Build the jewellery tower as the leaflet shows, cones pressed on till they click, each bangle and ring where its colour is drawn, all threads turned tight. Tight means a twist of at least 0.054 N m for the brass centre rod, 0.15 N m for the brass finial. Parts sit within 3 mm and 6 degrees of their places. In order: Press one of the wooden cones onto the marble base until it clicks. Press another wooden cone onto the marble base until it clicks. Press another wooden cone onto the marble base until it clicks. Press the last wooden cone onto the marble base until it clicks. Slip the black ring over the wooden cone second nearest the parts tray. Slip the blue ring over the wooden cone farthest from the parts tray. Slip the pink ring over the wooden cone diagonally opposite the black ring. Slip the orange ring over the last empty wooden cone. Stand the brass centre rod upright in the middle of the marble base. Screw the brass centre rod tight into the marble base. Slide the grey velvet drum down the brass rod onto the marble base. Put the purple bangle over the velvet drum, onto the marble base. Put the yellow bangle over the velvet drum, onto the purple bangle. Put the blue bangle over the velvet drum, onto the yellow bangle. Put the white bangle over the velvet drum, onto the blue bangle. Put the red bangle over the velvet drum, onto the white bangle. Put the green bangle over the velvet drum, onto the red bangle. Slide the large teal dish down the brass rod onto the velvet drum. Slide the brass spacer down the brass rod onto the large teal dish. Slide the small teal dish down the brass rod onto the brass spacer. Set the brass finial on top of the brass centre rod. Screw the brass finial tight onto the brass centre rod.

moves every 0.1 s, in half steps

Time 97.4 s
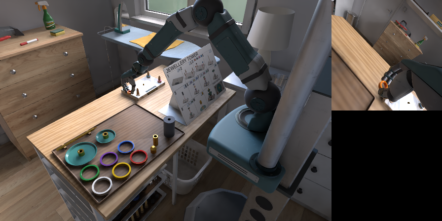C538 R456650489500600499418501558018t515530624i524563625m506563625e537541436

R529492593502516499500
R527498583502514499500
R525508572502512499500
R520516561501510502500
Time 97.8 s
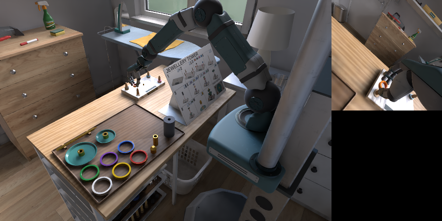C538 R460650505500600500424500565018t515530624i524563625m506563625e538545443

R513520539
R507518519500502500500
hold
R502502503
